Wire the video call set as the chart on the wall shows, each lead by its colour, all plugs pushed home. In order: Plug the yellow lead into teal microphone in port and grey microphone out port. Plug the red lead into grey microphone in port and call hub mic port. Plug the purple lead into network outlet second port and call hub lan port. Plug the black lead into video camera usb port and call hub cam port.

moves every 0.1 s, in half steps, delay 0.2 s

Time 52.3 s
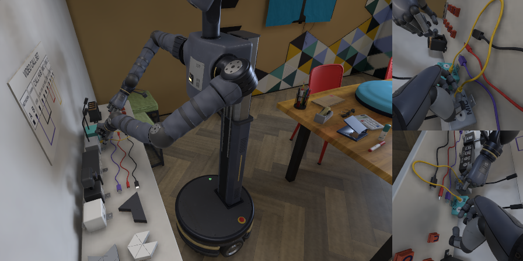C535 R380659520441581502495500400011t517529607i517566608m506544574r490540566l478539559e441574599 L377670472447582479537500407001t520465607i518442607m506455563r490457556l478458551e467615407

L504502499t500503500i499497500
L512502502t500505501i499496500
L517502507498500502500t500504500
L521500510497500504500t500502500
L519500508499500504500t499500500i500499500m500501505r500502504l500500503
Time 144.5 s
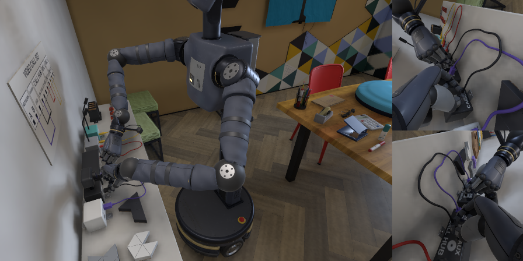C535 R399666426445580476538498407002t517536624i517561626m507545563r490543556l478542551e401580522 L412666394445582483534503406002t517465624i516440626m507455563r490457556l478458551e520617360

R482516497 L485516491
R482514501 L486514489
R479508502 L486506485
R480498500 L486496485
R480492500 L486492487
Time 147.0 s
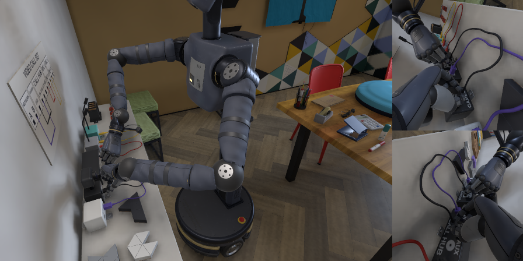C535 R399667426445580476538498407002t516536624i516561626m507545563r490543556l478542551e401580521 L411667394445582482535503406002t516465624i517440626m507455563r490457556l478458551e519617361

R475508502 L488510488
R475498502 L486502487t502468484i506536481
R476492500 L486496489
R476492496 L485494491
R477498494 L485496493
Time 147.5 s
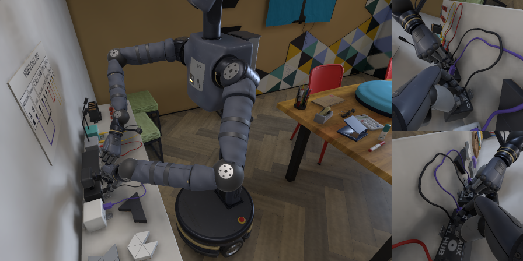C535 R399667426445580476538498408002t516536624i516561626m507545563r490543556l478542551e401579521 L411667394445582483535503406002t517464624i516440626m507455563r490457556l478458551e519617361

R478506496 L485502493
R478510498 L485506491
hold
hold
hold
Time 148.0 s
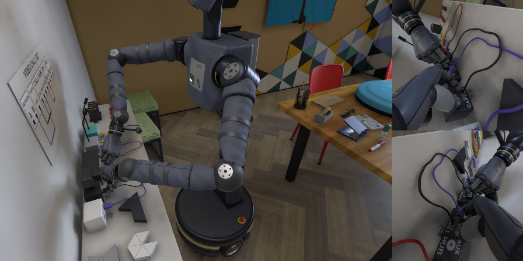C535 R398667426445580476538498407002t516536624i516561626m507545563r490543556l478542551e401580521 L411667394445582483535503406002t517465624i516440626m507455563r490457556l478458551e519618361

R480508498 L485508491
R480510498 L484510489
R480510500
R477508502 L484510487
R477502502 L484504487
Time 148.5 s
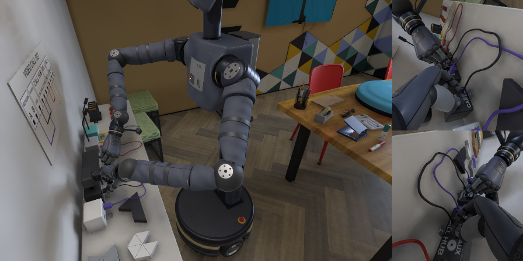C535 R398667426445580476538498407002t515536624i516561626m507545563r490543556l478542551e401580521 L411667394445582483535503406002t517464624i516440626m507455563r490457556l478458551e518618361

R478496500 L484498487t502468484
R478496498 L484496489
R480498496 L481498492
R480504498 L483502491
R478508500 L484506489
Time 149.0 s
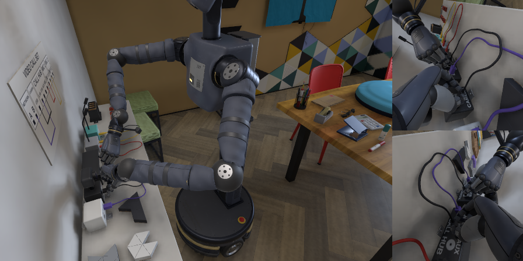C535 R398667426445580476538498407002t516536624i516561626m507545563r490543556l478542551e401579521 L411667394446582483535503406002t518465624i517440626m507455563r490457556l478458551e518618361

R478508500
Rt501532484
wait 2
R482506499t501517494i503481493 L485506491t500483494i502520493
R486504499t501500500i500499500 L489504492t500499500i500501500
R494502501t500498500i500501500 L497500495t500501500i500499500
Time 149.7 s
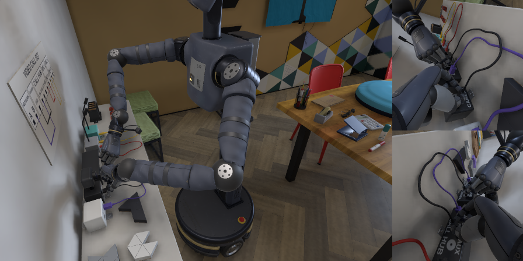C535 R398667426445580476538498407002t515536624i516562626m507545563r490543556l478542551e401580521 L411667394445582483534503406002t518465624i516440626m507455563r490457556l478458551e518618361

R502498502t500497500i499502500 L504494501t500503500i501498500
R513486506t499496500i499502499 L517482505500498500500t499504499i500498499
R524470515500502500500t500491500i500506499m500499503r500499502l500499501 L530468505500496500500t499508500i500494499m500500502r500501502l500501501e525478484
R530458534500510500500t500484500i500515499m500500506r500497503l501498505 L547458497500488500500t498515501i500486499m500499504r500503503l501503503
R533452553500520500500t500486500i500511500m499498507r500498506l500499503 L562454485500480500500t498513501i499488500m500502507r500502506l501502505
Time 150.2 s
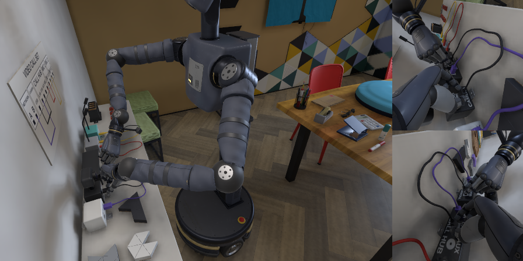C535 R399665427444580477537498407008t516532624i515566626m507545563r490543556l478542551e400577523 L412664394445582482536503407008t518468623i516436626m507455563r490457556l478458551e522615359

R535454574500530500500t499491500m499500506r500499504l501498504 L576456471500470500500m500502508r500501504
R537454588500536500500m499500505l501498503e501482551 L586456461500464500500t498504500i499498500m500501507l500500502
R536456592500538500500i500499500r500500502l501498503 L589458459500462500500t499502500r500500502l500500502
R533458587502536500500m500500502r500500502l500500502 L582462464500466500500t499501500
R524468568502528500500m500500501r500500502 L560470472500474500500r500500502
